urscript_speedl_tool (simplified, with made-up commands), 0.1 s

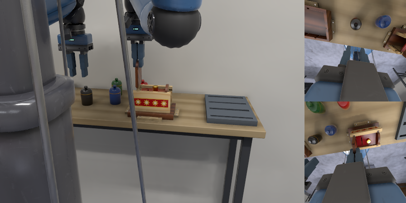R -44 183 803, 0 100 0, 99 0 -15, 7. L -239 215 805, 0 100 0, 99 0 -16, 29. Base. Camera 1172, 0 37 93, 100 0 0

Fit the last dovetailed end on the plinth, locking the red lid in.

right: speedl(in_tool([0.001, 0.000, 0.023, 0.04, 0.02, 0.04]), a=5)
right: rq_move(255)
left: speedl(in_tool([0.000, 0.000, 0.000, 0.00, 0.00, 0.00]), a=5)
left: rq_move(176)
set_base([0.000, 0.000, 0.00])
